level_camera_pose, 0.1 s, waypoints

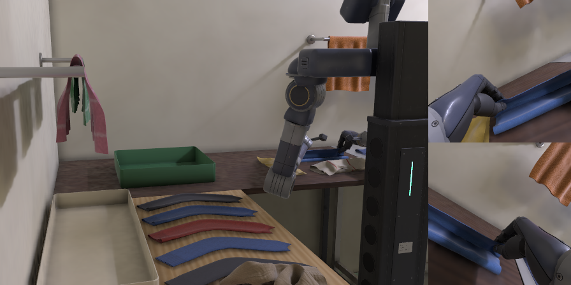R 555 428 2057, -28 78 57, -20 -62 76, 0, tips 14 39 125, 21 50 126, 3 51 126, -13 47 121, -28 49 110. L 343 424 2002, 9 76 65, 20 62 -76, 0, tips 15 -38 126, 21 -52 126, 4 -50 125, -12 -47 122, -28 -49 110. Base. Camera 468, 0 19 98, 100 0 0
R639607764472578557480438576000t500500500i500500500m500500500r500500500l500500500 L586606751509576565520562424000t500500500i500500500m500500500r500500500l500500500 B500500500

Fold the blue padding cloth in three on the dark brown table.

R638608767472576558480436574000t503522491i499489495m501495498r500501500l500501500 L585607753509575566520564425000t502477491i499514494m501505497r500499500l500499500
